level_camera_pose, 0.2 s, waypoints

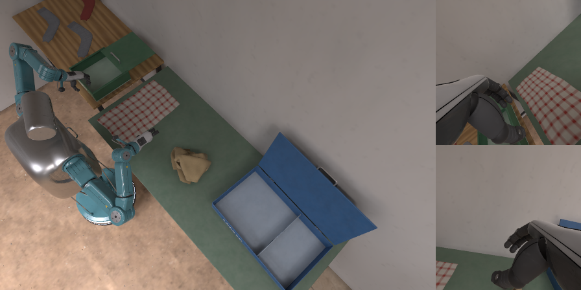R -303 1375 667, 0 80 60, 87 -30 40, 50, tips 15 15 124, 21 79 126, 4 80 125. L -699 1394 967, 0 100 0, -72 0 -69, 50, tips 15 -14 124, 21 -79 125, 4 -80 125. Base. Camera 1827, 4 91 41, 100 -4 0
R424844417500580560587470540050t500500500i500500500m500500500 L325849492500600500428500431050t500500500i500500500m500500500 B500500500

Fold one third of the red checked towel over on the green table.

R429856418496580560592479534050m500501500 Lt500501500m500499500
